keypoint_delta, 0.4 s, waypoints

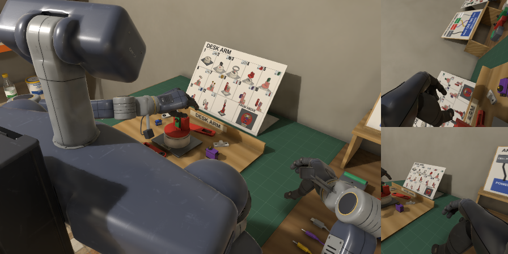R 279 507 536, -35 80 49, 44 -33 84, 68, tips 15 5 124, 24 89 125, 6 88 125, -10 40 66, -22 39 59. L 14 493 856, 51 64 57, -78 62 0, 20, tips 15 -22 125, 15 -70 126, 6 -44 74, -10 -40 66, -21 -39 60. Base. Camera 657, 2 55 84, 100 -3 0

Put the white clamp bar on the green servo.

R500500500498501497502499504t500500500i500500500m500500500r500500500l500500499 L560480522481534456467542486t500498500i499501500m500500501r499500500l500500500 B500500500
